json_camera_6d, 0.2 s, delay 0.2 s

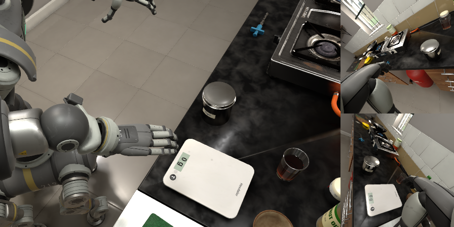R -63 72 607, 4 48 88, 97 -24 9, 81, tips 13 -31 89, 18 110 90, 3 111 91, -11 111 88, -26 104 72. L -115 -268 825, 1 59 81, -96 23 -16, 81, tips 13 31 89, 18 -110 90, 3 -111 91, -11 -111 88, -25 -104 71. Camera 1623, -1 -59 -81
{"right": {"position": [-0.063, 0.072, 0.607], "rotation": [-0.256, -0.842, 0.474, 0.966, -0.245, 0.087], "gripper": 0.081, "thumb": [0.013, -0.031, 0.089], "index": [0.018, 0.110, 0.090], "middle": [0.003, 0.111, 0.091], "ring": [-0.011, 0.111, 0.088], "little": [-0.026, 0.104, 0.072]}, "left": {"position": [-0.115, -0.268, 0.825], "rotation": [0.280, 0.775, -0.567, -0.960, 0.230, -0.159], "gripper": 0.081, "thumb": [0.013, 0.031, 0.089], "index": [0.018, -0.110, 0.090], "middle": [0.003, -0.111, 0.091], "ring": [-0.011, -0.111, 0.088], "little": [-0.025, -0.104, 0.071]}}

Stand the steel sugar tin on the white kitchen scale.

{"right": {"position": [-0.003, 0.065, 0.653], "rotation": [-0.174, -0.974, 0.145, 0.974, -0.192, -0.119], "gripper": 0.081, "thumb": [0.013, -0.031, 0.089], "index": [0.017, 0.110, 0.089], "middle": [0.003, 0.110, 0.091], "ring": [-0.011, 0.111, 0.088], "little": [-0.026, 0.105, 0.069]}, "left": {"position": [-0.115, -0.268, 0.824], "rotation": [0.279, 0.775, -0.567, -0.960, 0.230, -0.159], "gripper": 0.081, "thumb": [0.013, 0.031, 0.088], "index": [0.018, -0.110, 0.090], "middle": [0.003, -0.111, 0.091], "ring": [-0.011, -0.111, 0.088], "little": [-0.026, -0.105, 0.070]}}
